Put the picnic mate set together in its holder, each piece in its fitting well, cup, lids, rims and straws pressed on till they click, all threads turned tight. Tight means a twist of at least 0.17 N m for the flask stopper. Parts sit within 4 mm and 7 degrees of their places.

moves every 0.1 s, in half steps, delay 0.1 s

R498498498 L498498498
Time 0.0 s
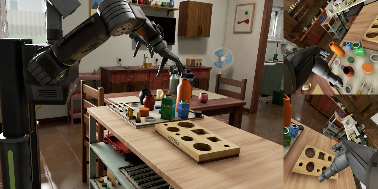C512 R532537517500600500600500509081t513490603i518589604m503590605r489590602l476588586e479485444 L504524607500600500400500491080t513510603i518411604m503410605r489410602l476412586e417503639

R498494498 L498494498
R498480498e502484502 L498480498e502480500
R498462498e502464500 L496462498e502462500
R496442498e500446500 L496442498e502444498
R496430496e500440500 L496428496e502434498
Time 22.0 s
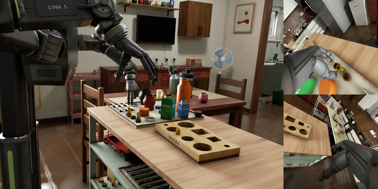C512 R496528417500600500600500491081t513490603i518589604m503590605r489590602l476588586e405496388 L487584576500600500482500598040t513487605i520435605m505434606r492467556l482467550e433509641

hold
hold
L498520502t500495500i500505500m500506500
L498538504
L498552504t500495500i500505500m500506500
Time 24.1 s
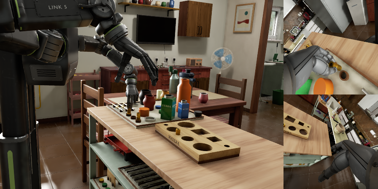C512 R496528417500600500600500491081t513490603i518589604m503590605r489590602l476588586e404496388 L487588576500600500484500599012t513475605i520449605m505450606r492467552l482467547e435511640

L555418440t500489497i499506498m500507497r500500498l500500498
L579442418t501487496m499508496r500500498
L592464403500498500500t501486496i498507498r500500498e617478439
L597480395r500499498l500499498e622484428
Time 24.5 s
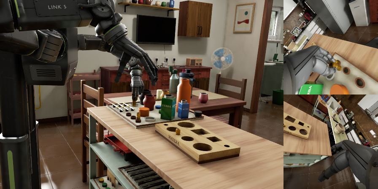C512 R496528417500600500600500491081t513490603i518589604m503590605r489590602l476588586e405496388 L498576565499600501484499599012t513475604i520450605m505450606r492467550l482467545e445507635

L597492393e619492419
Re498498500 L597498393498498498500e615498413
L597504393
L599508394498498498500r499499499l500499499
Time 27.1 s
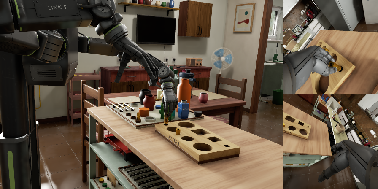C512 R496528417500600500600500491081t513490603i518589604m503590605r489590602l476588586e404496388 L532586529499600498483502598011t513474605i519449606m504451605r492464547l482465543e479517599

L498510502
L498510502
L498510502
L498510502
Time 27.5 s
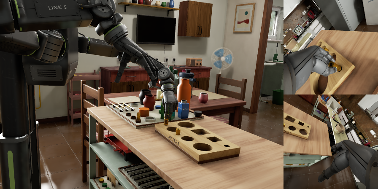C512 R496528417500600500600500491081t513490603i518589604m503590605r489590602l476588586e404496388 L533587529498600497482503598011t513474605i519449606m504451605r492464547l482465543e479518599

L498512502
L498512502
L496514502t499487496i499508497m501506498
L496514502
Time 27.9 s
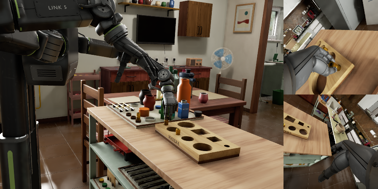C512 R496528417500600500600500491081t513490603i518589604m503590605r489590602l476588586e404496388 L533589529498600497482503598011t513474605i519449606m504451605r492464547l482465543e479520598

L496514502
L498514502
L498514502t502486496m499508496
L498514500
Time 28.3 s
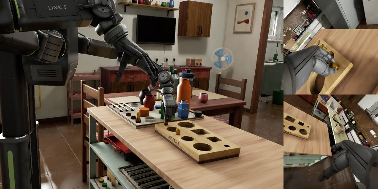C512 R496528417500600500600500491081t513490603i518589604m503590605r489590602l476588586e404496388 L533592529498600497482503598012t511474604i520450605m506450606r492464547l482465543e479521598

L498514500
hold
L498506502
hold
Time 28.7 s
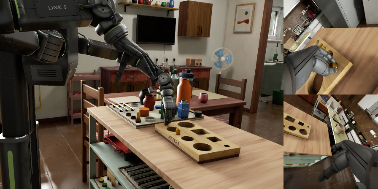C512 R496528417500600500600500491081t513490603i518589604m503590605r489590602l476588586e404496388 L533594529498600497482503598012t512475605i520450605m505450606r492464547l482465543e479523597

hold
hold
Lt501493498i499503499m500504499
L498500504t500501500i500501500m500500501
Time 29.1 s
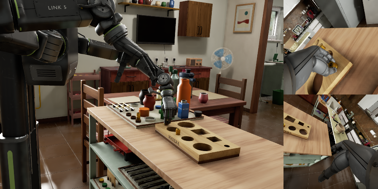C512 R496528417500600500600500491081t513490603i518589604m503590605r489590602l476588586e404496388 L533594529498600497482503598011t512475605i520450605m505450605r492464547l482465543e479523597

L498500504500502500500i500499500m500499500
L498496504t500501500i500498500m500498500
L498478502t500502500i500497500m500498499
L498454504t500503500i500497500m500497500
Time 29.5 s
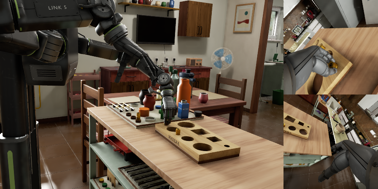C512 R496528417500600500600500491081t513490603i518589604m503590605r489590602l476588586e404496388 L533594529498600497483503599015t512477605i520448605m505448606r492464547l482465543e479523597

L495422518500498500500t500508500i500491500m500490500r500500502l500502502e498448524
L489402537500494500500t501512500i500487500m500486500r500501503l500501502e488432543
L482404575500488500500t501515500i500483500m500482500r500502506l500502505e470430570
L475418608500484500500t501517500i500482500m500482500r500501503l500500503
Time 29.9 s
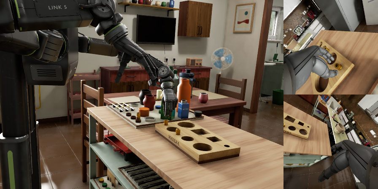C512 R496528416500600500600500491081t513490603i518589604m503590605r489590602l476588586e404496388 L532583532499600497482503598035t512485605i520438605m505438606r492465549l482466544e478517601

L471436634500482500500t500518500i500481500m500482500r500500502
L468450648502480500500t500512500r500500502l501500501
Re504502500 L468460654502478500500m500493499l501500501e414472597
L465466656502478500500e411476589
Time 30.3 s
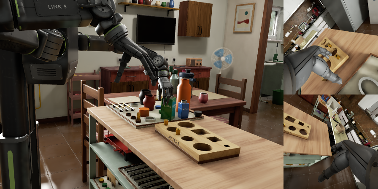C512 R496528417500600500600500491081t513490603i518589604m503590605r489590602l476588586e404495388 L528573551499600497472503596074t513504605i520417606m505418606r492466552l482466547e469509616

L465468656502476500500r500500502l500500501
L465470656502476500500l500500501
L465474658502476500500r500500502l500500501
L467476660502478500500l500500501
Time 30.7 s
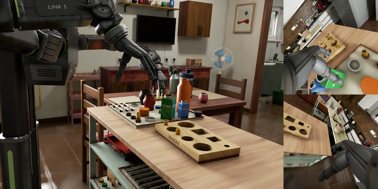C512 R496528417500600500600500491081t513490603i518589604m503590605r489590602l476588586e404495388 L523568577500600498459502591075t513505605i520417606m505417605r492466555l482467549e451506632

L467480660502478500500e416498545
L467484658504478500500
L468496652504478500500
L471510640504478500500
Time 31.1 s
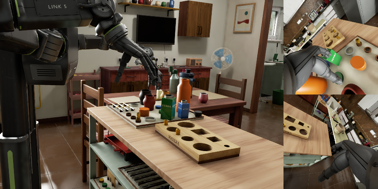C512 R496528417500600500600500491081t513490603i518589604m503590605r489590602l476588586e404495388 L519565598501600499450501587075t513505605i520417606m505417605r492466555l482467549e441506637

L475532608
L482548571502490500500
L491546535
L495532516
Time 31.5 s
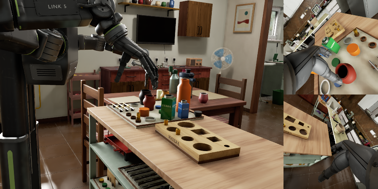C512 R496528417500600500600500491081t513490603i518589604m503590605r489590602l476588586e404495388 L516571615500600500443501582075t513505605i520417606m505417605r492466555l482467549e433509640

L498516506
L498506502500498500500
hold
hold
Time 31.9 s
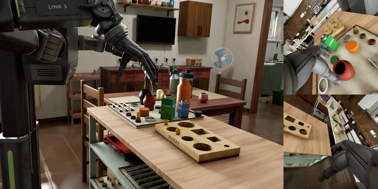C512 R496528417500600500600500491081t513490603i518589604m503590605r489590602l476588586e404495388 L516573616500600500442500582075t513505605i520417606m505417605r492466555l482467549e433510640

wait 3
L498498498
L498498496
hold
hold
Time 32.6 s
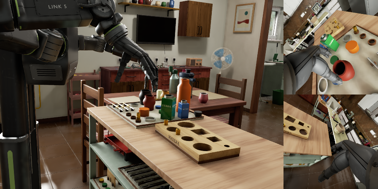C512 R496528417500600500600500491081t513490603i518589604m503590605r489590602l476588586e404495388 L516573615500600500442500582075t513505605i520417606m505417605r492466555l482467549e434510640

hold
hold
L498518500t500497500i500504500m500505500l501501501
L496538500
L496552500i500504499m500505500
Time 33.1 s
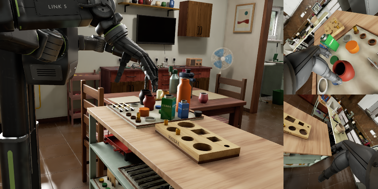C512 R496528417500600500600500491081t513490603i518589604m503590605r489590602l476588586e404495388 L516574615500600500442500582072t513503605i520419606m505419605r492466556l482467550e434510640

L498554500502502500500t500498499i500504499m500505500
L498544500t500497499i500504500m500505500e512508495
L498532500i500507500m500505500e514504495
Lt500495500i500507500m500505500
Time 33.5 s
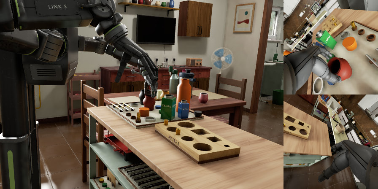C512 R496528417500600500600500491081t513490603i518589604m503590605r489590602l476588586e404495388 L516582615500600500443500582062t513500604i520424605m505425605r492466556l482467550e435512640

Lt500494500i500506500m500505500
Lt500494500i500506500m500505500
L498500500500502500500t500494500i500506500m500505500
Lt500499500i500500501m500505500
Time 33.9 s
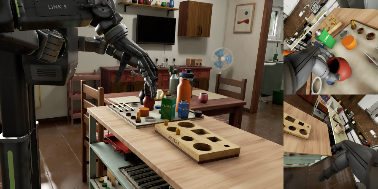C512 R496528417500600500600500491081t513490603i518589604m503590605r489590602l476588586e404495388 L516584615500600501443499582051t513495604i520431605m505431605r492466556l482467550e436512639

Li500499500m500505500
L498500500500502500500t500491500i500503500m500502500r500500499l500500499
Lt501483499i499508499m500505499r500500497l500500498
L498500500500502500500t501476498i499511499m500508498
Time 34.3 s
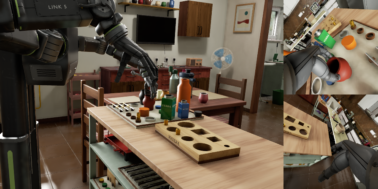C512 R496528417500600500600500491081t513490603i518589604m503590605r489590602l476588586e404495388 L516584615500600501444499583049t513494604i520432605m505432605r492466555l482467550e437512639

L498496500t501478498l501500498
L498478500500502500500t501478497i499511498m500510497r500500498l501500498
L496456496r500500498
L492428479i499512499r500500498l500500498
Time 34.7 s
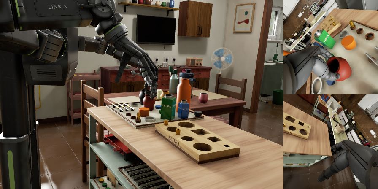C512 R496528417500600500600500491081t513490603i518589604m503590605r489590602l476588586e404495388 L516582615500600501445499583048t513493605i520432605m505433605r492466552l483467547e436512639

L484410455
L472414420i499511499r500500498l500500498
L465428389
L465448365e496476500
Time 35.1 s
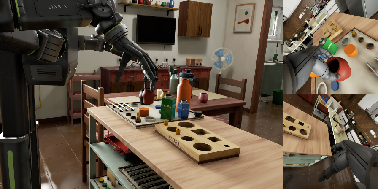C512 R496528417500600500600500491081t513490603i518589604m503590605r489590602l476588586e404495388 L514571608500600501445499583048t513493605i520432605m505433605r492466550l482467545e433509641

L470462353498498500500r500499498l500499499e517476493
L478474346
L487480342
L497484341
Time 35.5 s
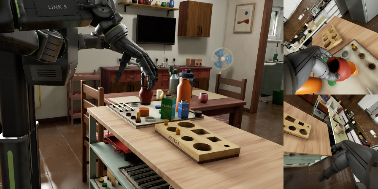C512 R496528417500600500600500491081t513490603i518589604m503590605r489590602l476588586e404496388 L510565586500600501444499583048t513493605i520432605m505433605r492465548l482466544e434505640

L505486342r499499499l500499499
L519488343498498500500e607470440
L529490344e614470427
L542494349e617470413
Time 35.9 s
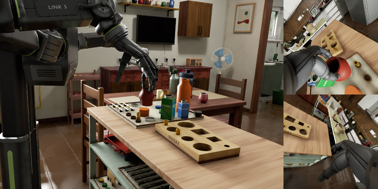C512 R496528417500600500600500491081t513490603i518589604m503590605r489590602l476588586e404496388 L511563563499600501444499583048t513493605i520432605m505433605r491465548l482466543e446502634

L554496352e616476399
L566498357
L575500362498498498500
L583502366
